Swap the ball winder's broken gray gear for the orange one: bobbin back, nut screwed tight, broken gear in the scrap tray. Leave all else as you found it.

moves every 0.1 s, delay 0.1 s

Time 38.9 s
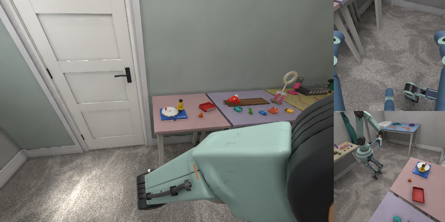C534 R537617310582546535516539410142t500418647i571541647m429541647e531520259 E494534

hold
B503500499
B509500498
B518501496
B528501494
B537501491
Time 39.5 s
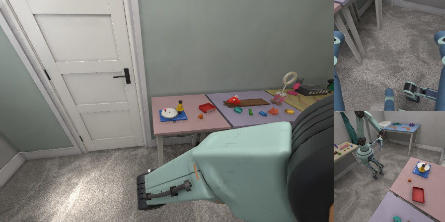C534 R537617310582546535516540410142t500418647i571541647m429541647e531520258 E494534

B545501489
B552501488
B558501487
B561502486
B564502485
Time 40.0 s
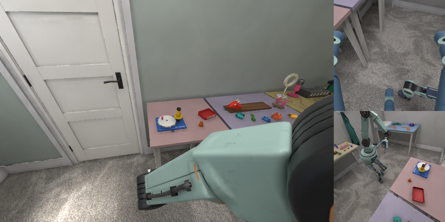C534 R537617310582546535517539410142t500418647i571541647m429541647e531520256 E494534

B567501484
B568501484
B569501484
B567502484
B564502485
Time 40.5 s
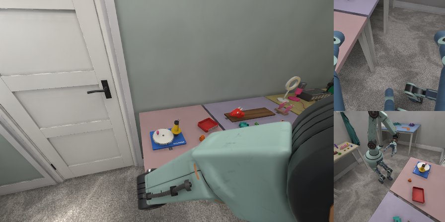C534 R537617310582546535516539410142t500418647i571541647m429541647e531520255 E494534

B559501486
B554501487
B547501489
B540501491
B532501492
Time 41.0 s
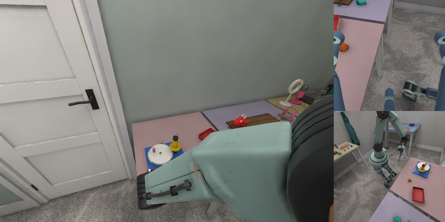C534 R537617310582546535516539409142t500418647i571541647m429541647e531520256 E494534

B523501494
B513500497
B505500499
hold
hold
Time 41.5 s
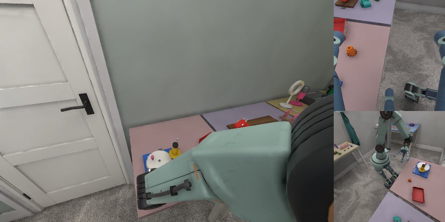C534 R537617310582546535516539410142t500418647i571541647m429541647e531520259 E494534

hold
hold
E497502
E480514
E456532
E437547
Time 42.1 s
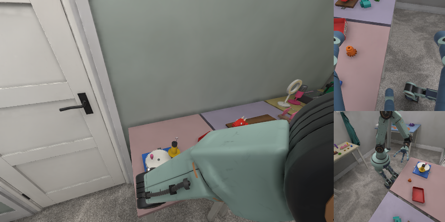C535 R535617311581546537518539410142t500418647i571541647m429541647e530520260 E493535

E437546
E457532
hold
hold
hold
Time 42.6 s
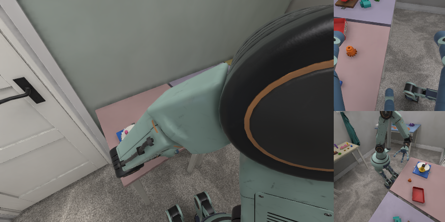C546 R512612320569546557541539418142t500418647i571541647m429541647e520516270 E478546

hold
hold
hold
R498498502504503505500t500507500i494497500m506497500
R496496505509507512500t500512500i490494500m510494500
R494493510515513520500t500511500i490494500m510494500
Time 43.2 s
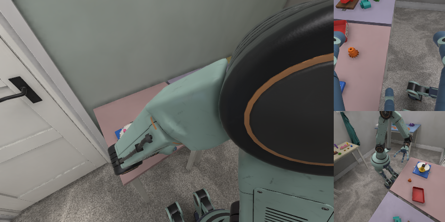C546 R510612321567547557537545419140t500422647i568539647m432539647e520515270 E477547

R491491513520519526500t500509499i491495499m509495499
R488488515524524532500t500506500i491495500m509495500
R487487517526528536500t500505500i490495500m510495500
R487488517526530535500t500505500i490494500m510494500
R487488517525531535500t500507500i490494500m510494500
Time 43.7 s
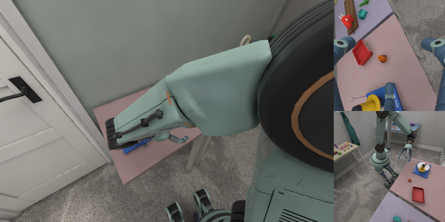C546 R504606329560560552470578445108t500435647i552531647m448531647e527513268 E477547

R486488517524533535500t500508500i490494500m510494500
R487489516523535534500t500508500i490494500m510494500
R486490516522537533500t500508500i490494500m510494500
R486491516520539532500t500508500i490494500m510494500
R486492516519540532500t500509500i489494500m511494500
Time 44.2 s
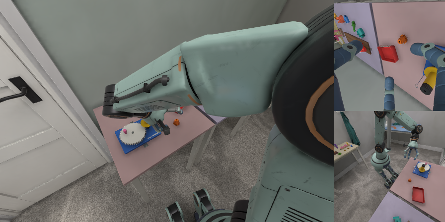C546 R497601338549574545413546519078t500447647i538522647m462522647e530513268 E477547

R486493515518541531500t500510500i489494500m511494500
R486494514516542529500t500512500i494497500m506497500
R487495515515543528500t500512500i495497500m505497500
R486496515514544527500t500512500i497498500m503498500
R486497513512545526500t500504499i494496498m506496498
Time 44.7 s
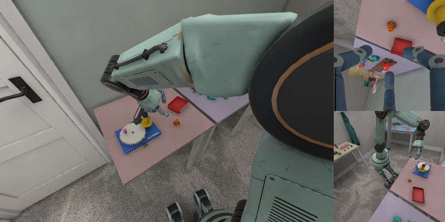C546 R488598346537586536450486585050t500463647i527516647m473516647e528514271 E477547

R487497513510546525500t500518493i475486488m525486488
R487498513509547524500t500505499i494496498m506496498
R486500512508549522500t500518494i482489490m518489490
R486501512506549521500t500495504i513508506m487508506
R486502512504549519500t500495503
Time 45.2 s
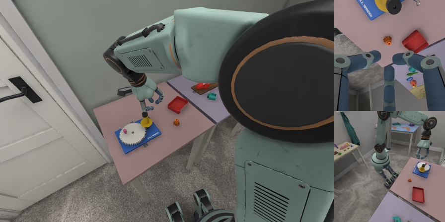C546 R480597352524594524545467583013t500479643i510506640m490505640e524516276 E477547

R487503511503550518500
R486504511502551516500
R486504511500551515500
R486504511499552514500
R487504510498552512500i501500500m499500500
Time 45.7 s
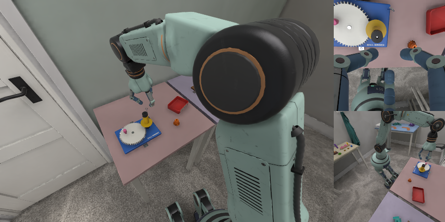C546 R472599358510599511599489505040t500471647i524514647m476514647e520521284 E477547

R487505508497546509500
R489505507496539507500
R492503505496529505500
R496502504498517503500
R498501502499509501500
